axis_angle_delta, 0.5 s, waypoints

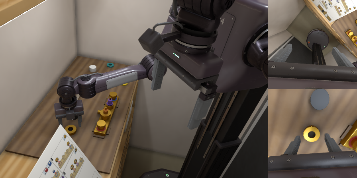R 531 -197 55, -1 0 -100, -100 -2 1, 66. L 355 231 531, 0 0 -100, 19 -98 0, 110. Base. Camera 564 512 809, -31 -73 -61, -94 31 11

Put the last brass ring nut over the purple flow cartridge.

right position: 0.1 -0.3 -2.6; rotation: 0.15 -0.68 0.71 0.6
left position: -0.1 0.0 0.0
base: 0.0 0.0 0.0
